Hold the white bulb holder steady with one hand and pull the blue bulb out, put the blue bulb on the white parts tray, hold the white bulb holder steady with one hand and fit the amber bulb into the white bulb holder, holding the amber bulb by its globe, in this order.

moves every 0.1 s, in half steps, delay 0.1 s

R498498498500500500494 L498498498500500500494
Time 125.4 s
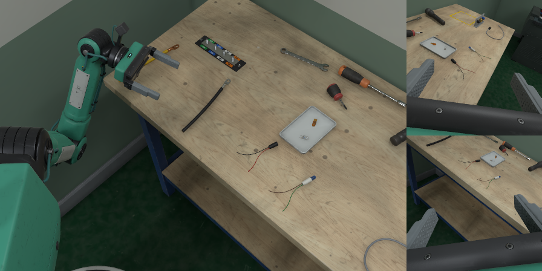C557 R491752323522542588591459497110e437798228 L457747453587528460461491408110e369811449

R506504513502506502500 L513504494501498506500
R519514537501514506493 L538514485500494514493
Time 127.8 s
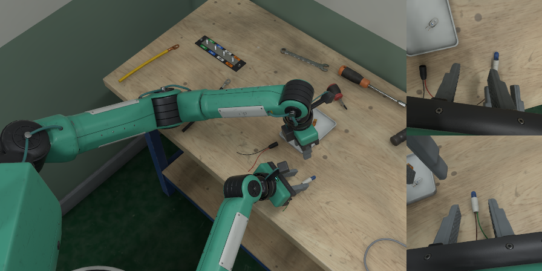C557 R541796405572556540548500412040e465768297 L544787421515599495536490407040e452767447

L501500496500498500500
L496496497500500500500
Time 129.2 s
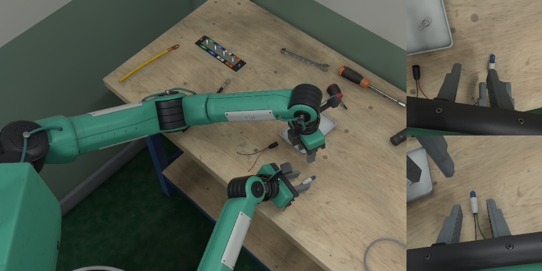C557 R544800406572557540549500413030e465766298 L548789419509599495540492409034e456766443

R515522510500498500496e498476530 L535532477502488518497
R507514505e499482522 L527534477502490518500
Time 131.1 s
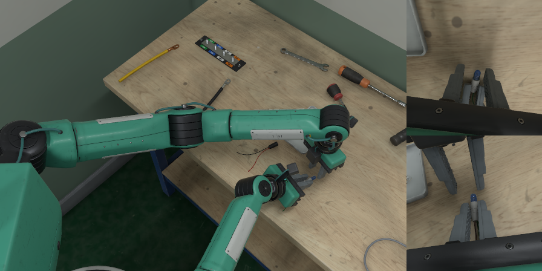C557 R547805409572557541550500413011e465760304 L554801413491599495550500413028e466760426

R496498497
hold
L496496497500500500496
L495502493
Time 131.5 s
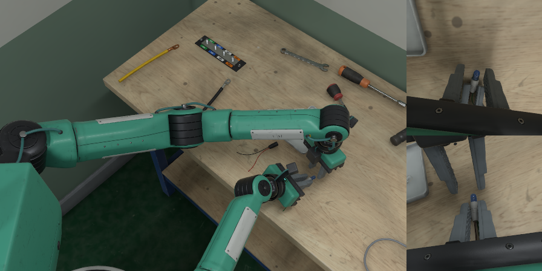C557 R547805409572557541550500413011e465760304 L554801413491599495550500413028e466760426

L492512487500502500497
L490520485
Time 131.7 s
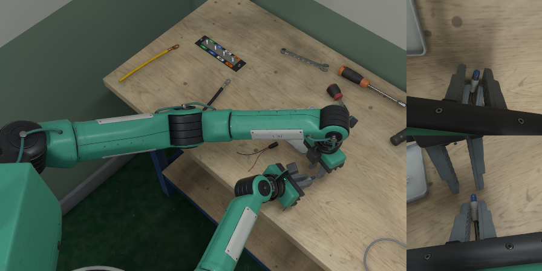C557 R547805409572557541550500413011e465760304 L554801413491599495550500413024e466760426

L491516489
L493510495
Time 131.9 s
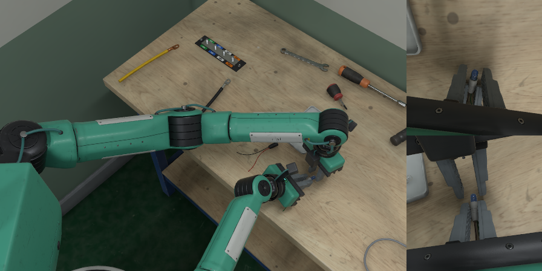C557 R547805409572557541550500413011e465760304 L553804411491599495549500413022e466762426

hold
hold
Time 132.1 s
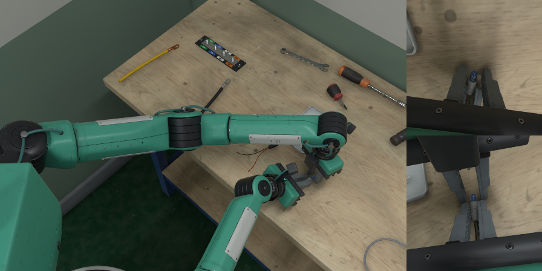C557 R547805409572557541550500413011e465760304 L553805410491599495549500413022e465763426

L498496498500500500496
hold
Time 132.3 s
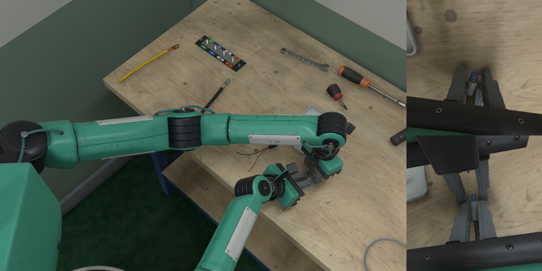C557 R547805409572557541550500413011e465760304 L553805411491599495549500413022e465763426

hold
L496498497500500500483
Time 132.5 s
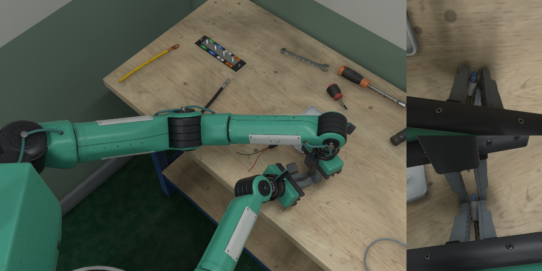C557 R547805409572557541550500413011e465760304 L553805411491599495549500413018e465763426

hold
hold
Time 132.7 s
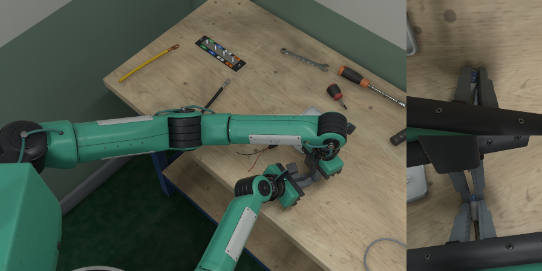C557 R547805409572557541550500413011e465760304 L553805410491599495549500413009e465763426

hold
L502496502
L505496505
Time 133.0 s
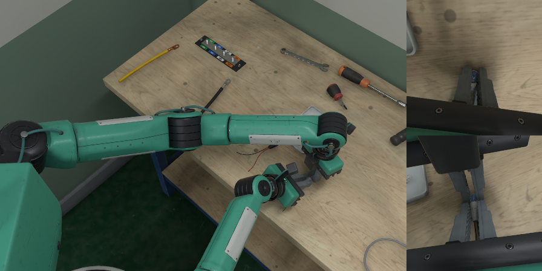C557 R547805409572557541550500413011e465760304 L553805410491599495549500413009e465763426

L509498507
L511498510
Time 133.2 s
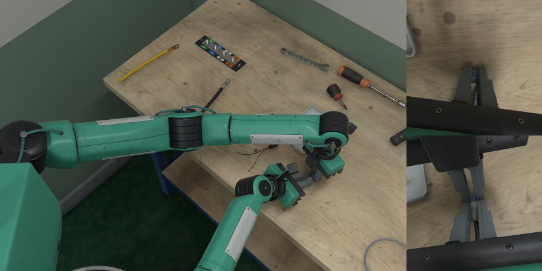C557 R548805409572556541550500413011e465760304 L553805411490599494549500413009e466762425

R493496495500500500500 L515496510
L515496510
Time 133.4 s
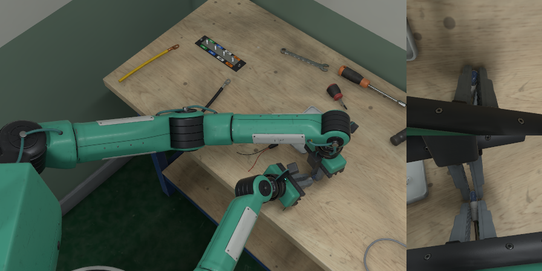C557 R547805409572556541550500413011e465760305 L555805412490599494549500413009e467761424

L508498503
hold
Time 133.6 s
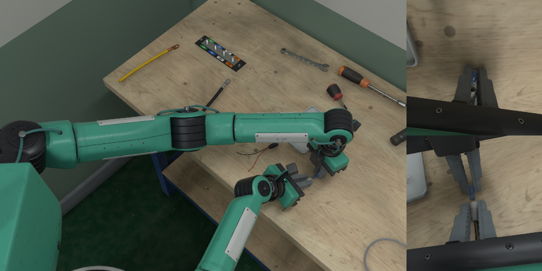C557 R547805409572556541550500413011e465760304 L557805413490599495549500413009e468759423

L496496499
hold
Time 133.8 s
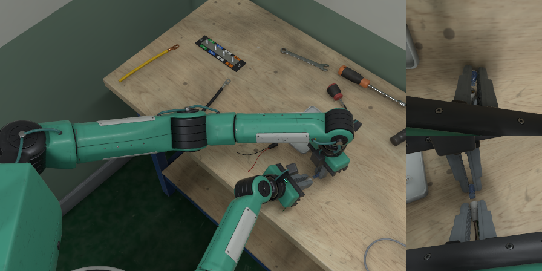C557 R547805409572556541550500413011e465760304 L557805413491599495549500413009e469758422

L496492499
L496472499500504500500
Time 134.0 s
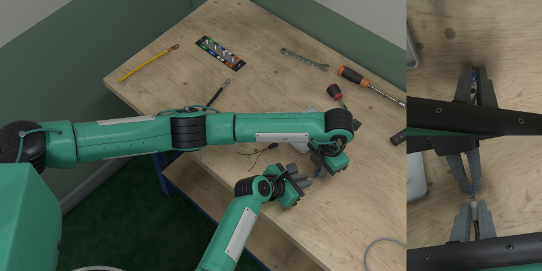C557 R547805409572556541550500413011e465760304 L557805413491599495549500413009e468758422

L495454503500512500500
L492456513500522500500
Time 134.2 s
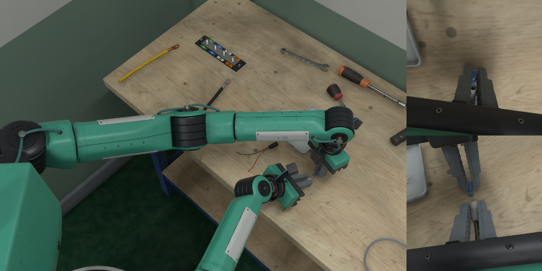C557 R547805409572556541550500413011e465760304 L557802413491599495547500412009e469757423

L489474521500532500500
L489488523500536500500
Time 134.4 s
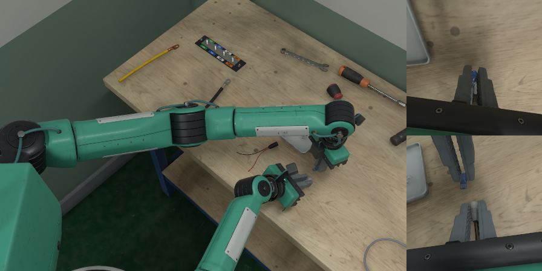C557 R547805409572556541550500413011e465760304 L556798415490599496539500408009e469755424

L491492523500538500500
L491494523500538500500
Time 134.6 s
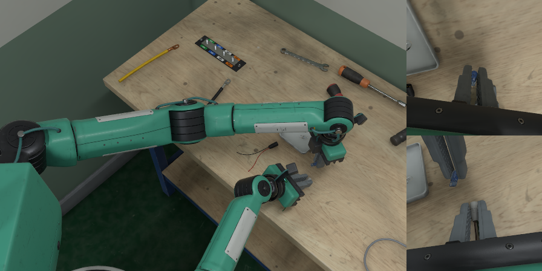C557 R547805409572556541550500413011e465760304 L556798417490599497529500404009e468755426

L489494523500538500500
L489498523500536500500
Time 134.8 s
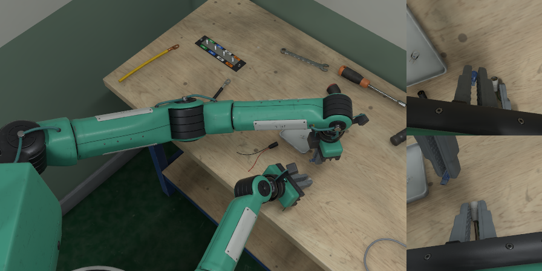C557 R547805409572556541550500413011e465760304 L555797420490599499512500401009e468754428

L489498523500536500500
L491496523500538500500
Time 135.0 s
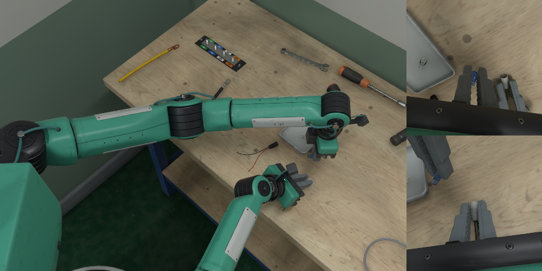C557 R547805409572556541550500413011e465760304 L554797423490599500499500400009e467754430

L491496523500538500500
L491496523500536500500
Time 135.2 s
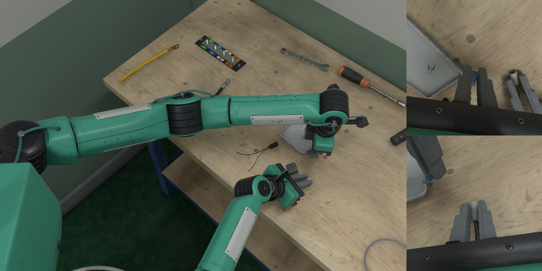C557 R547805409572556541550500413011e465760304 L553797426490599502485500401009e466754432

L489498523500536500500
L489498525500538500500
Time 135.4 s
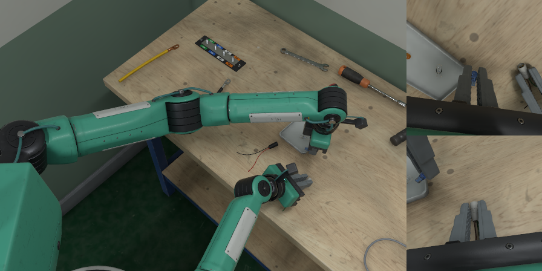C557 R547805409572556541550500413011e465760304 L553797428490599503472500404009e465754434

L491498523500538500500
L491496521500538500500e499502504
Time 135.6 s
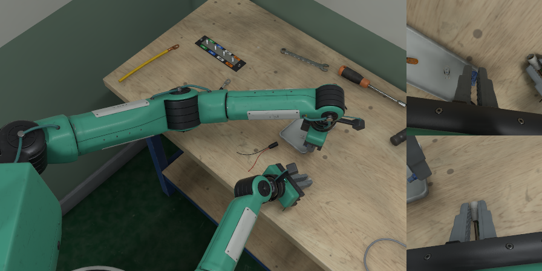C557 R547805409572556541550500413011e465760304 L552798431490599504459500409009e464754436

L491496523500538500500
L491496523500536500500
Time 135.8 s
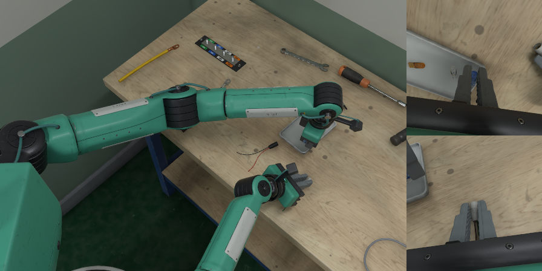C557 R547805409572556541550500413011e465760304 L552797433491599505450500414009e463754437

L491496523500536500500
L491496523500536500500
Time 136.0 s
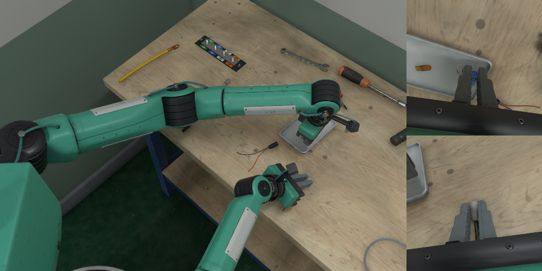C557 R547805409572556541550500413011e465760304 L551797436492599506436500423009e462754439

L491498523500538500500
L491498523500538500500
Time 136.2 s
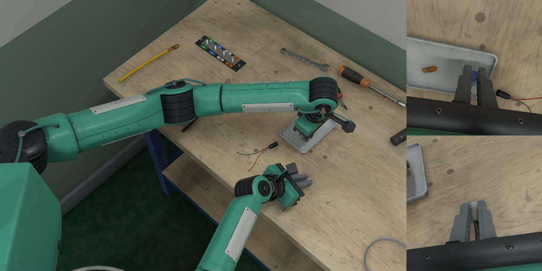C557 R547805409572556541550500413011e465760304 L550797439493599507426500433009e461754441

L491498523500538500500
L491496523500536500500
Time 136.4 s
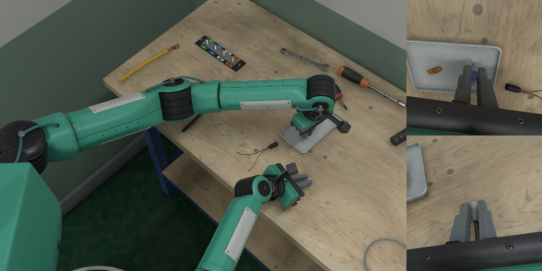C557 R547805409572556541550500413011e465760304 L549797441494599508417500444009e460754444

L491496523500536500500
L493498521500538500500
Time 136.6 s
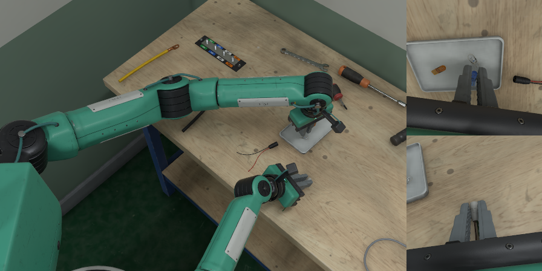C557 R547805409572556541550500413011e465760304 L549797443495599509412500452009e459754446

L493498521500538500500
L491500523500536500500
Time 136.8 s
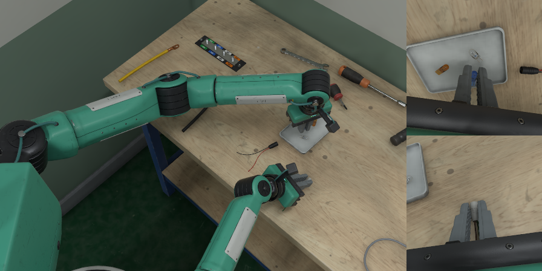C557 R547805409572556541550500413011e465760304 L548797446496599509406500465009e457754448

L491502521500536500500
L491512519502530500500
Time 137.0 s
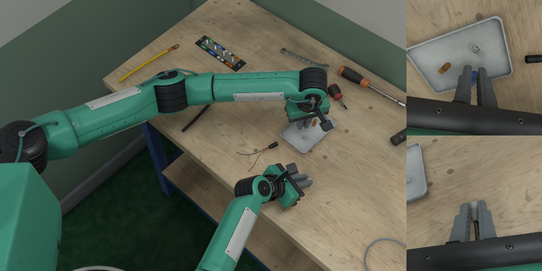C557 R547805409572556541550500413011e465760304 L548798449498599510402500481009e456753450

L494518511500522500500
L495514505500512500500
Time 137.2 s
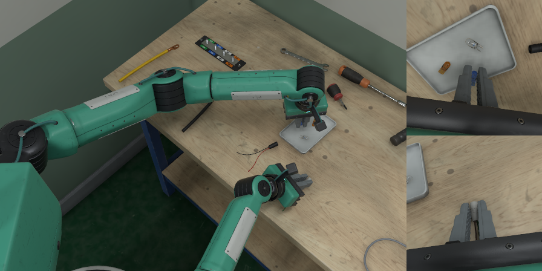C557 R547805409572556541550500413011e465760304 L547800451499599511400500491009e455754452

hold
hold
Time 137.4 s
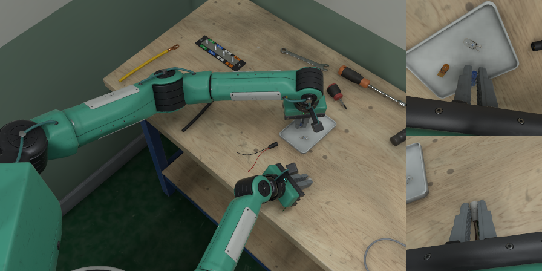C557 R547805409572556541550500413011e465760304 L547801451499599510400500495009e454754452

hold
L499506496
L499516496500498500500
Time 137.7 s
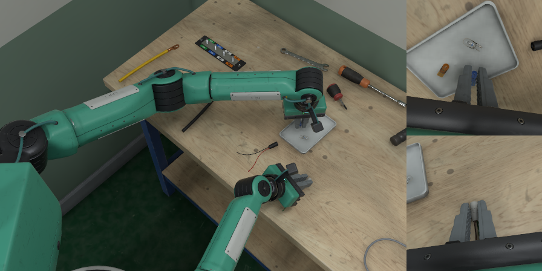C557 R547805409572556541550500413011e465760304 L547801452499599510400500495009e454754452

L499518494
L499512496500498500500
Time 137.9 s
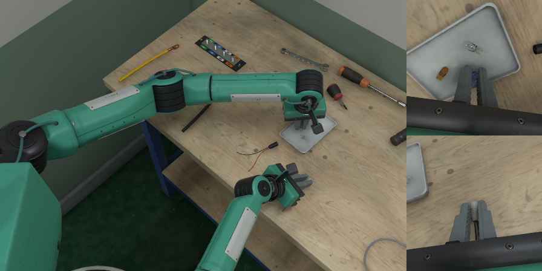C557 R547805409572556541550500413011e465760304 L547804451499599510400500494009e454755452

L499504496
L496500497500500500510
